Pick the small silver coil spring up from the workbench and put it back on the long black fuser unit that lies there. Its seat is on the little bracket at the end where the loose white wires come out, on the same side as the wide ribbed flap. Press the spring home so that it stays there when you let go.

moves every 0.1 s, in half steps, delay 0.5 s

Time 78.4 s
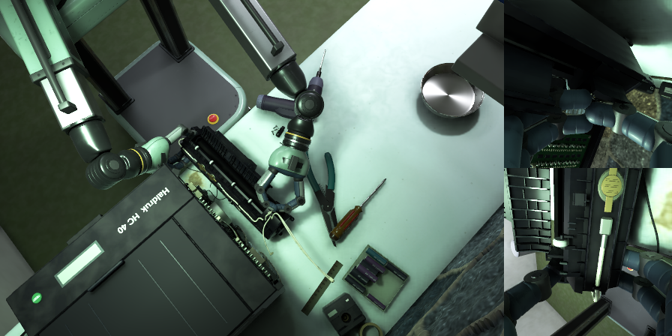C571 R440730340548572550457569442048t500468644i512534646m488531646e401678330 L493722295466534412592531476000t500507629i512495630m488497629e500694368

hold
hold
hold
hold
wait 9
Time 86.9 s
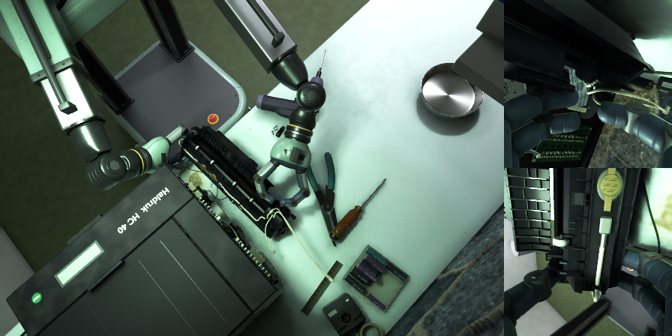C571 R440730340548572551458569441048t500468644i512534646m488531646e401678330 L494719299466534412592531477014t500516630i512485631m488486631e500690372

hold
hold
hold
hold
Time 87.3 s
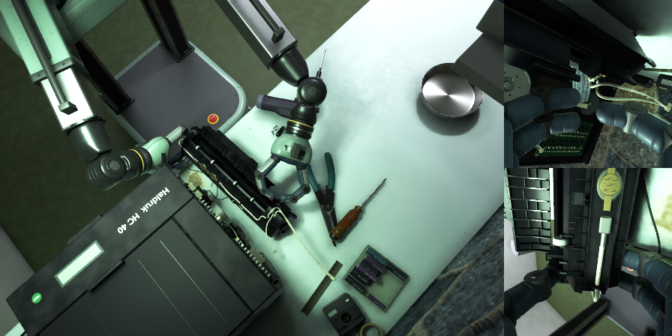C571 R440730340548572551458569441048t500468644i512534646m488531646e401678330 L495717300466534412592531476012t500516629i512486631m488486631e501689373

hold
hold
hold
hold
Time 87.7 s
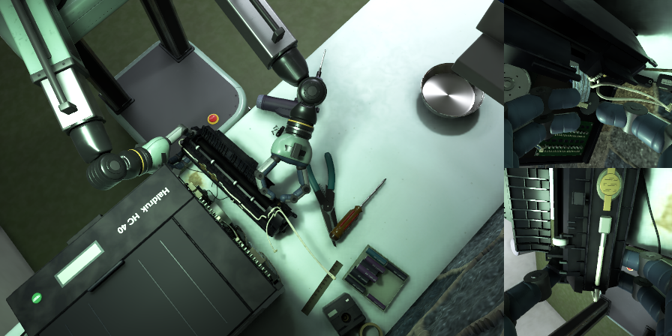C571 R440730340547572551458569441048t500468644i512534646m488531646e401678330 L495717300466534412592531476012t500516629i512486631m488486631e501689373

hold
hold
hold
hold
